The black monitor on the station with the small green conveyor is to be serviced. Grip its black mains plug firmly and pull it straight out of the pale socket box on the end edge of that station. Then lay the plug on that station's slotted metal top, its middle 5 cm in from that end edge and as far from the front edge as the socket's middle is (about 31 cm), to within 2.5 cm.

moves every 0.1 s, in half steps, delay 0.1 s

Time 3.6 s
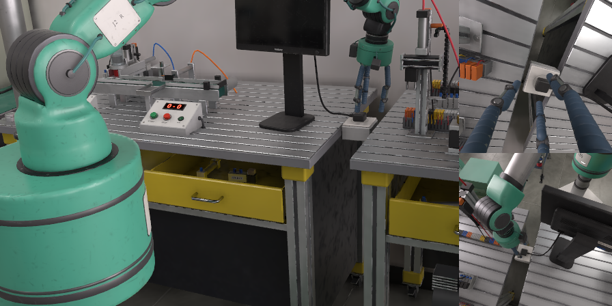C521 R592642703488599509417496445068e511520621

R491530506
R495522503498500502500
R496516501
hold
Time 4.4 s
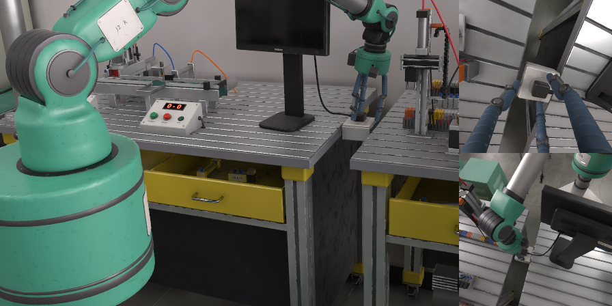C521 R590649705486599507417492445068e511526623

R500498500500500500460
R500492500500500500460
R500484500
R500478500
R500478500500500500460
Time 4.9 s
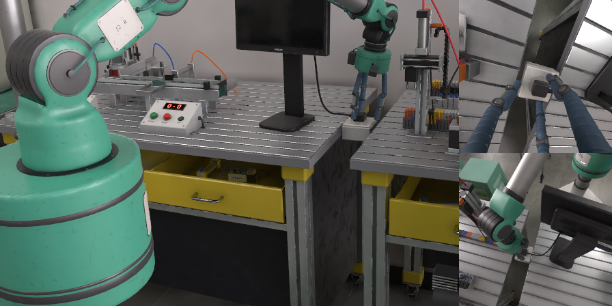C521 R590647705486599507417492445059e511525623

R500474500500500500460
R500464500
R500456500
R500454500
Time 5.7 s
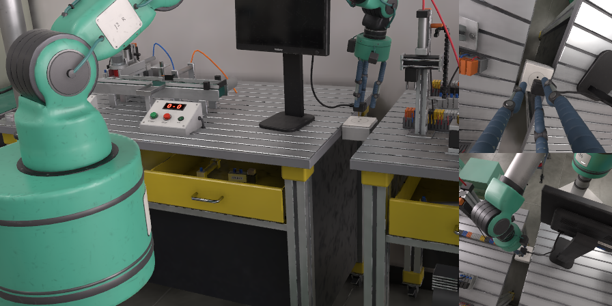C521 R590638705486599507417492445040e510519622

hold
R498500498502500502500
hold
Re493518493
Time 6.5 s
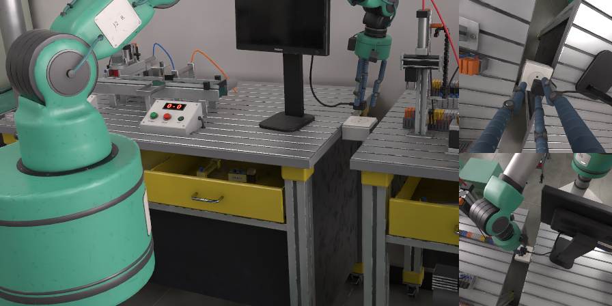C521 R590637705486599507417492445040e510520621

R491496504501496504500
R482494509504492509500
R468494518510488514500
R455494524513484519500
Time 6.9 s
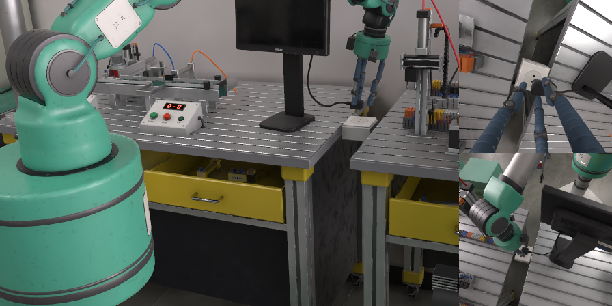C521 R588637706482598508419490442040e510520622

R445498530516480521500
R441504532516480523500
R443516532516480521500
R448526529515482519500
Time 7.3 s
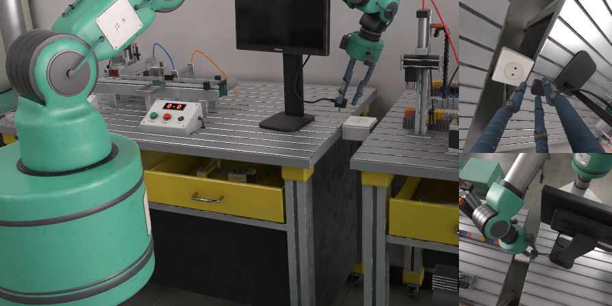C521 R576637712467593515430486430040e510523623

R462532519510488514500
R480526510507494507500
R491520504
R496514501
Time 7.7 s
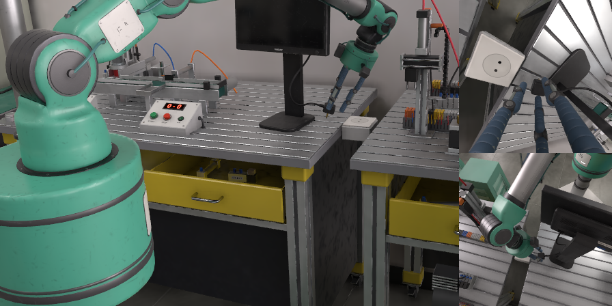C521 R570643716459589518437485424040e511530625

R498508500
Re498516500
hold
hold
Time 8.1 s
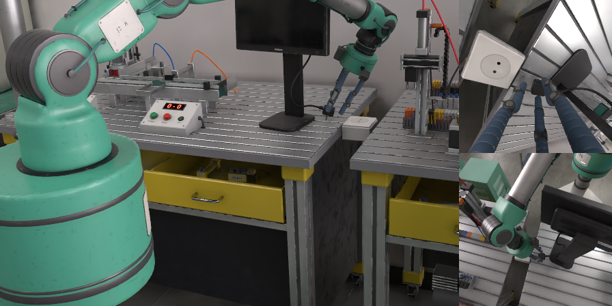C521 R569645716458589518437486424040e511532625

R500502500500500500510
R500502500500500500509
hold
hold
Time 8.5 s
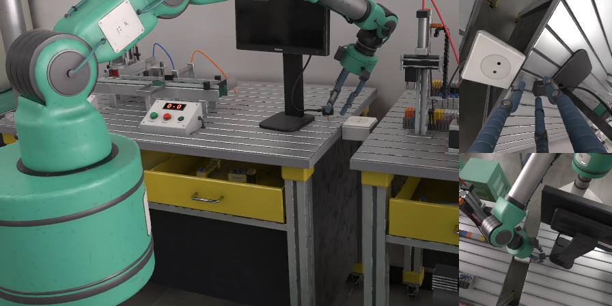C521 R570645716458589518437485424050e511532625

hold
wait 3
R504494499500500498519
R511486496498500498500
R520472492499500494500
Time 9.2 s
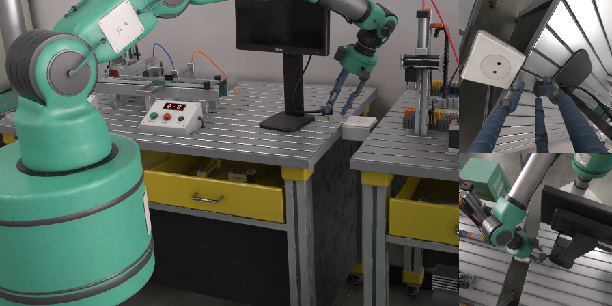C521 R570645716458589518437486424049e511532625

R530464490500500490500
R546452482501502482500
R557446476505504474500
R562444471506504469500
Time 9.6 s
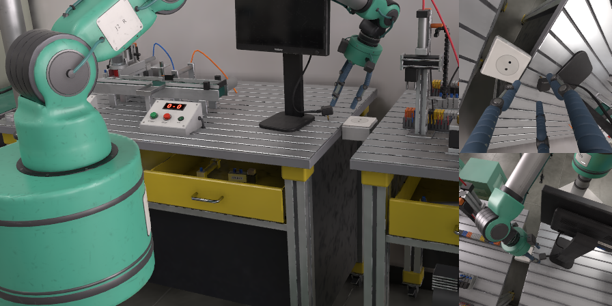C521 R578637713467593519435492425068e510521621

R558446472508504467500
R554460476508504469500
R545466476508504471500
R534472482506504477500
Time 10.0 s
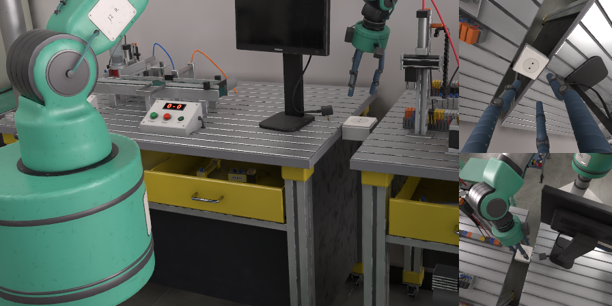C521 R589627708489596525433511427068e506505614

R521484488503502484500
R509492494
hold
R500500500
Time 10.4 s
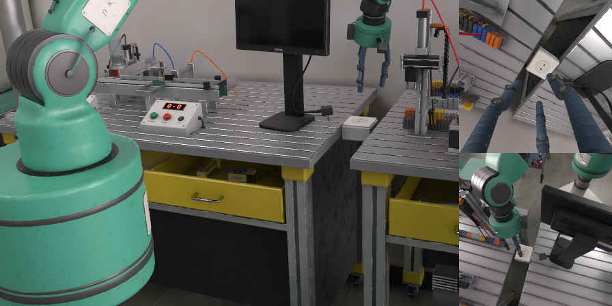C521 R593624706498596528434519428068e504501612

hold
hold
hold
hold
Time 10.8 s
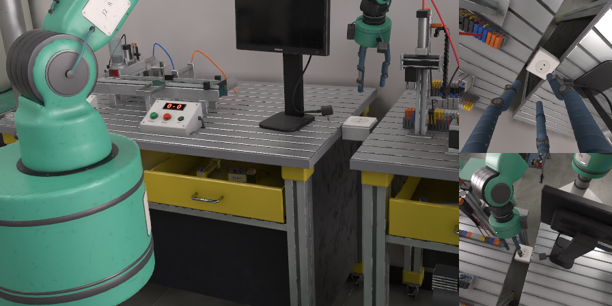C521 R593624706498596527434519428068e504501612

hold
hold
hold
hold
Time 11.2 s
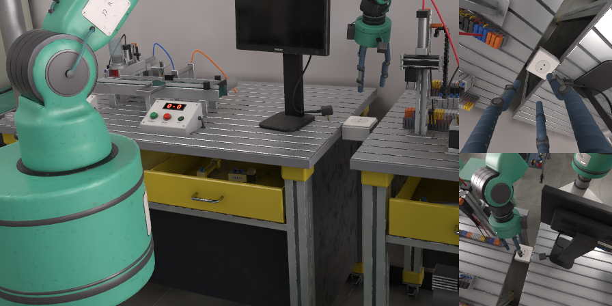C521 R593624706498596527434519428068e504501612

hold
hold
hold
hold
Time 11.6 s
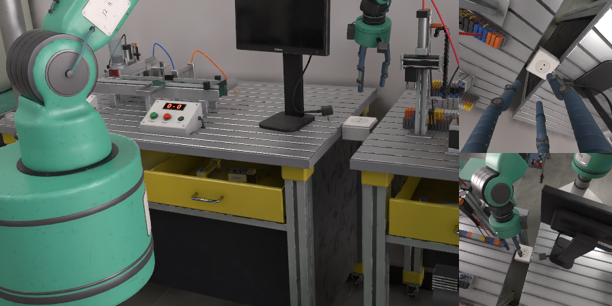C521 R593624706498596527434519428068e504501612

done
